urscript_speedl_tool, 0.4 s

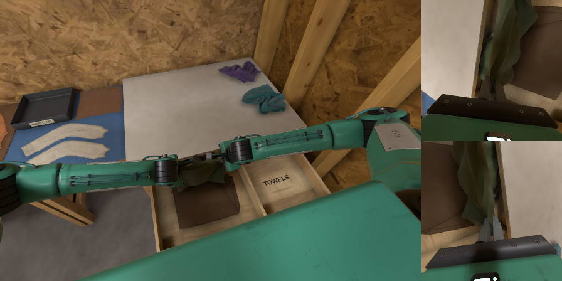R 46 689 422, -26 88 40, -27 -47 84, 7. L -133 687 365, 1 88 48, 27 46 -85, 9. Base. Head -17 53. Camera 861, 0 80 60, 100 0 0

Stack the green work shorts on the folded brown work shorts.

speedl(in_tool([0.003, -0.081, -0.020, 0.00, 0.00, 0.00]), a=5) # right
rq_move(245) # right
speedl(in_tool([0.002, 0.082, -0.019, 0.00, 0.00, 0.00]), a=5) # left
rq_move(243) # left
set_base([0.000, 0.000, 0.000])
set_head([0.00, 0.00])
